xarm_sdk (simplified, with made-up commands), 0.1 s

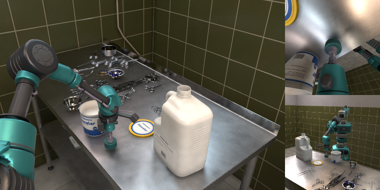R 470 -273 38, 0 0 -100, -96 -29 0, 0. Camera -261 -491 672, 86 12 -50, 13 -99 0
arm.set_servo_cartesian([469.8, -272.8, 37.7, -180.0, 0.0, -73.4])
arm.set_gripper_position(0)

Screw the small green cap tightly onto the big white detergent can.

arm.set_servo_cartesian([478.8, -287.1, 68.5, -179.9, 0.0, -60.0])
